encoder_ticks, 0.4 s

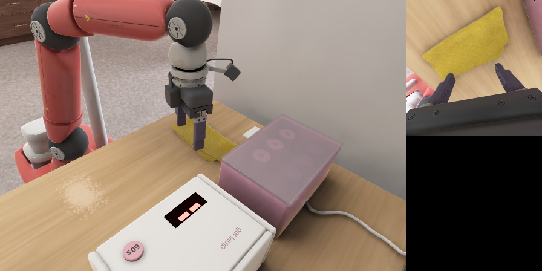R joints -28 7 -13 78 2 94 -54, 472 124 798, 3 2 -100, 93 -36 3, 81. Torso joints 141. Camera 788 -204 1147, -51 60 -62, 73 68 7
1728,2123,1895,2933,2072,3113,1432,81,141

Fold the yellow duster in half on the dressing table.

1731,2132,1903,2939,2064,3124,1357,81,141
